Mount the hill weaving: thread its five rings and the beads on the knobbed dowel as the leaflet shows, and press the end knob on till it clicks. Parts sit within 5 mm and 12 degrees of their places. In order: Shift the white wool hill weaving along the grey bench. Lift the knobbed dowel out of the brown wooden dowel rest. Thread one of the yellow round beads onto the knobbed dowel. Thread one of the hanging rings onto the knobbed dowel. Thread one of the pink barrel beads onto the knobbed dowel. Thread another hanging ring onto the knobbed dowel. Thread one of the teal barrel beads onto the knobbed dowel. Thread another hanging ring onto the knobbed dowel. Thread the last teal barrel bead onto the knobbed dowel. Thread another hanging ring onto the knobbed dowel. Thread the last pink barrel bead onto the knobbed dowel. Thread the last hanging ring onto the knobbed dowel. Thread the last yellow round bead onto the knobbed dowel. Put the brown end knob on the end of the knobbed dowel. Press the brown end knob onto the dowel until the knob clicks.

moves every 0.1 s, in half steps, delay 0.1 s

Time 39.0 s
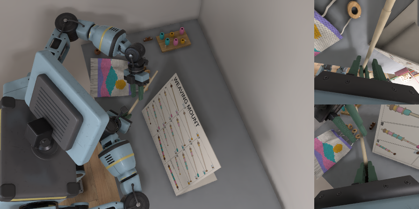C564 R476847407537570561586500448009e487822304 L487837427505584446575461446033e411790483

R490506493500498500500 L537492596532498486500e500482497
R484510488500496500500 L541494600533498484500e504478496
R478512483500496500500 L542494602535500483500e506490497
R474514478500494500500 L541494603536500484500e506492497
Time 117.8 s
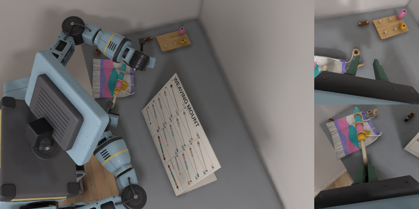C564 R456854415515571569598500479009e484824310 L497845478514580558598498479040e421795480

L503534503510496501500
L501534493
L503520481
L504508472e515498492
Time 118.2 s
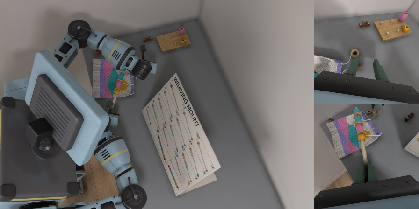C564 R456854415515571569598500479009e484824310 L497852478512576564598500481040e424797478

L501500466e517492491
L494494465
L486486465
L477482468
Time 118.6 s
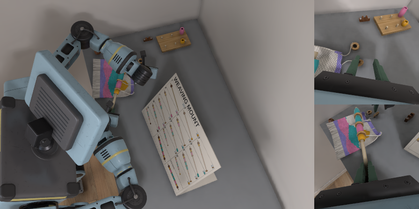C564 R456854415515571569598500479009e484824310 L497851470512576564598500481040e427796477

L476482475
L482488484
L493494493
hold
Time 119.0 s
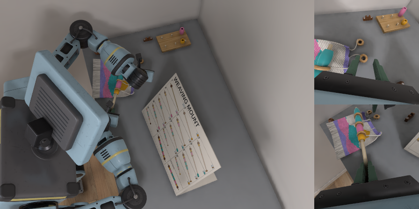C564 R456854415515571569598500479009e484824310 L493848466512576564598500481040e426795477

hold
hold
hold
hold
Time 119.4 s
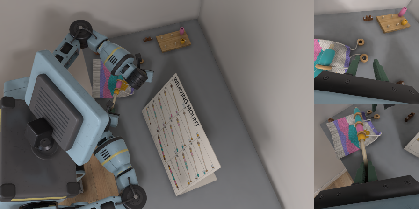C564 R456854415515571569598500479009e484824310 L493848466512576564598500481040e426795477

hold
L499506504500500500496
L499514510
L499524518
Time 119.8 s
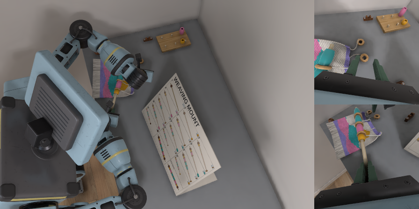C564 R456854415515571569598500479009e484824310 L493849466512576564598500481036e425796478

L498530523
L498532520
L498528514
L500518508
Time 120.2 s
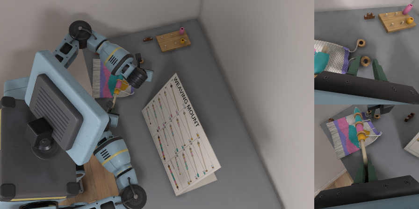C564 R456854415515571569598500479009e484824310 L492855471512576564598500481036e424798479

L502510504
hold
L500502500
hold
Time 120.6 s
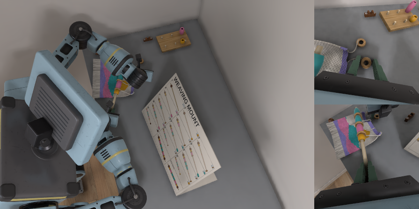C564 R456854415515571569598500479009e484824310 L493857471512576564598500481036e424799479

hold
L500500500503500500464
hold
L499500499500500500500
hold
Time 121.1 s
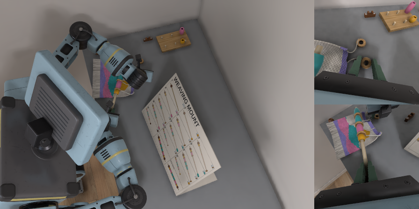C564 R456854415515571569598500479009e484824310 L492857472512575565598500481030e424799479

L500500500
hold
hold
L500490500
L501480499497502500500
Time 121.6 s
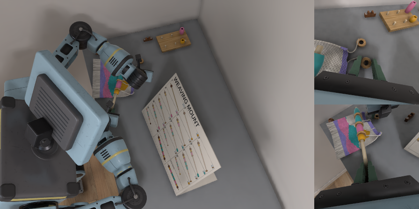C564 R456854415515571569598500479009e484824310 L492857471512575565598500481030e424799479

L501474499487504499500
L501478499479506499500e472484512
R500500500 L503488497472508498500e469486513
L503496494466508499500
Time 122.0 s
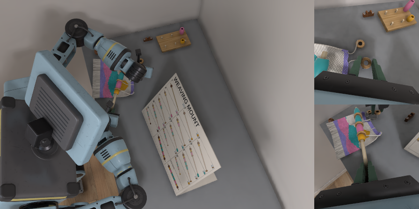C564 R456854415515571569598500479009e484824310 L493852471515582555597497478030e420797480

L503500494463510499500
L503502494464512497500
R503498497 L503500494464510497500
R505498494 L503498494463510499500
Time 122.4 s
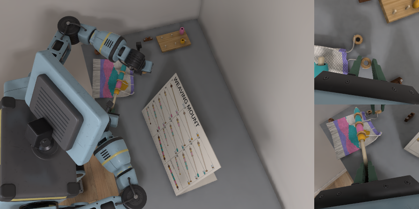C564 R456854415515571569598500479009e484824309 L493852469520594526595488471030e411797484

R511498491e508490488 L503498494463510499500
R516496488 L501498493463510499500
R522494482 L501498493464510497500
R522494479 L501498493464510497500
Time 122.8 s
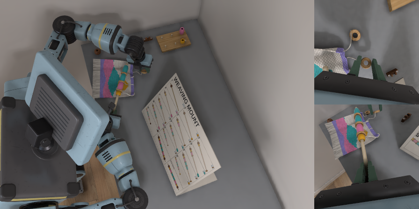C564 R459853413515571569598500479009e486823307 L494852468521598501593480469030e407798485

R522494479 L500496494463510499500
R525492479 L500496494463510499500
R525492479 L501494493463510499500
R522494479 L501494493463510499500
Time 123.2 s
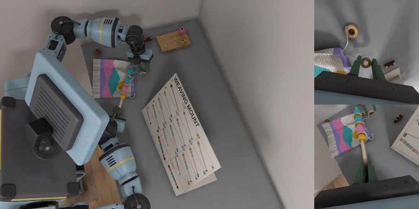C564 R465852408515571569598500479009e488821300 L494851466521592468590469468030e405800485

R523494481 L500494494464510497500
R525494479 L500494494464510497500
R525494479 L500492494463510499500e520506496
R525494479 L500492494463510499500
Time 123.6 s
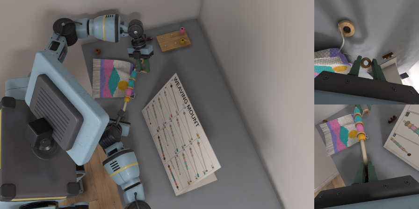C564 R469851404515571569598500479009e490821295 L494849465519581445587460471030e406802485

R519494482 L500492494464510497500
R516494485 L498492496466510499500
R512496490 L500492497474508498500
R508498494e502490489 L500496497484506499500
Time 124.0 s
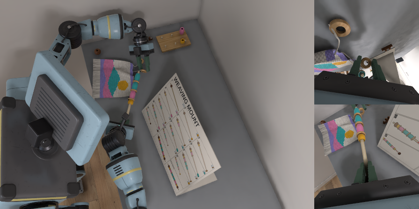C564 R474849400515571569598500479009e491820289 L494847464515563423584451476030e413805483

R503498497 L500498497492502500500
R501500499
hold
hold
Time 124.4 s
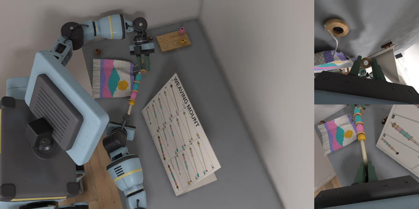C564 R474849399515571569598500479009e491818288 L494847464514560421584450477030e414806483

hold
L496494499
L491486498
L486476495
L483470492500502500500
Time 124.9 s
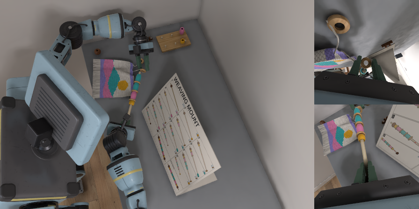C564 R474849399515571569598500479009e491819288 L492844463514560421584450477030e411805484

L485476489
L489488485
L494496480
L495500476
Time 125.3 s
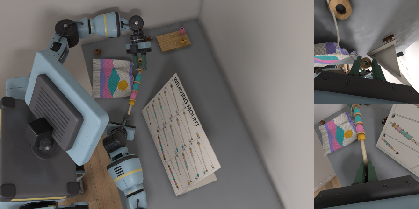C564 R474849399515571569598500479009e491819288 L490840461513560421584450477030e408803484

L493502466
L491504456
L493504461
L495504473
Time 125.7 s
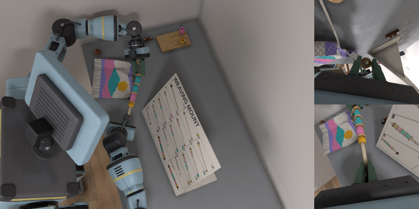C564 R474849399515571569598500479009e491819288 L488841453513560421584450476030e405804485

R500502506 L495504493
R501506514 L499506510
R498510526 L500510524
R498512531 L498512531
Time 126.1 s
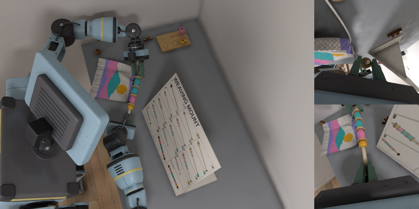C564 R474851402515571569598500479009e490819291 L487843453513560421584450476030e404804485

R500510527 L500510527
R501506517 L501508517
R500502508 L500504508
hold
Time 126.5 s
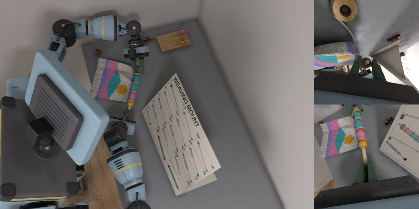C564 R474852407515571569598500479009e490820295 L487844458513560421584450477030e405805485

hold
hold
hold
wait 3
L500500500500500500510
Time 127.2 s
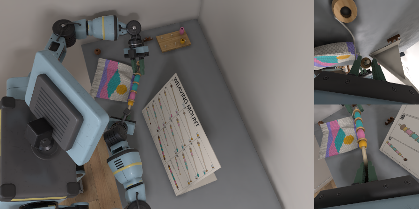C564 R474852407515571569598500479009e490820295 L487844458513560421584450477030e405805485

L500500500500500500503
hold
L502500507
L504498517
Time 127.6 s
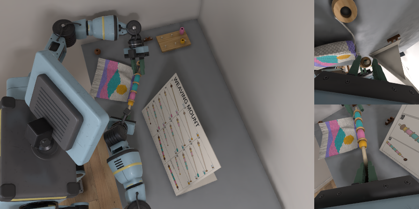C564 R474852407515571569598500479009e490820295 L487844458514560421584450477033e405805485

L506492532
L509484546504500498500
L516482550514500497500
L523486546521498495500
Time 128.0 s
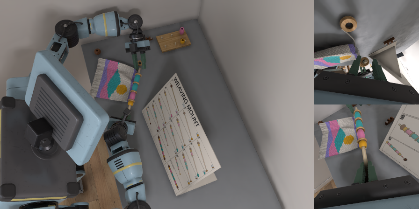C564 R474852407515571569598500479009e490820295 L490842467514563424583450474033e409804484

R497500500 L530494544529498492500
R494500500500502500500 L536504544535498489500
R493500502 L537506545536498490500
R493500502500502500500 L537506545536498490500
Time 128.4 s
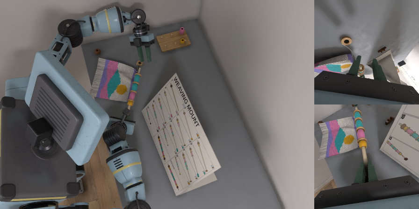C564 R473852407516571569598500478009e489821296 L497841477521578442580452464033e413801483

R494500500 L539508544538498489500e513482495
R496498502500502500500 L539506547538498489500
L539504547538498489500
R499498501501502499500 L537504545536498490500
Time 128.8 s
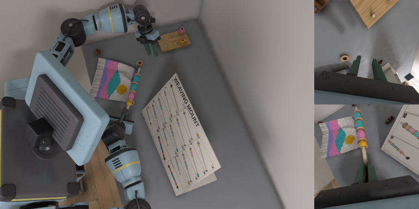C564 R472852407516571568597500477009e489821297 L506843487529589466576457452033e417798482

L537504545535498489500
L539502547536496487500
L537502545538496489500
L537502545538498489500
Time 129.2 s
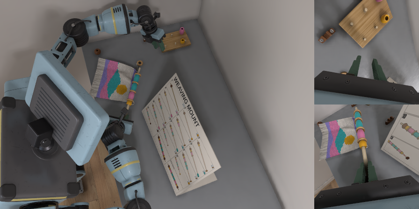C564 R472852407517571568597500476009e489821297 L514843497537592492574465443033e420797480

L539502547538498489500
L539500547536498490500
R500500500 L537498545535498489500
L537498545536498487500
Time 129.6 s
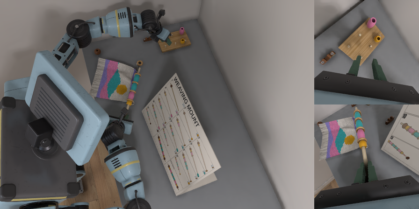C564 R472852407517571568597500476009e489821297 L523843507545588518573476436033e424797479

L537498545538498489500
L536498544536498490500
L537498545538496489500
L537498545538498489500
